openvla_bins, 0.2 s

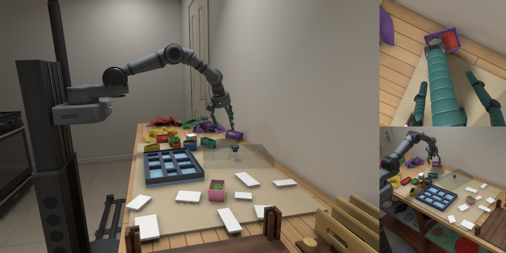R 214 -11 1313, 30 81 50, 95 -18 -27, 107. Base. Camera 396, -3 -97 -23

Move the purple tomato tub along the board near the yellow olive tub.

149 127 149 139 123 110 231 128 128 128
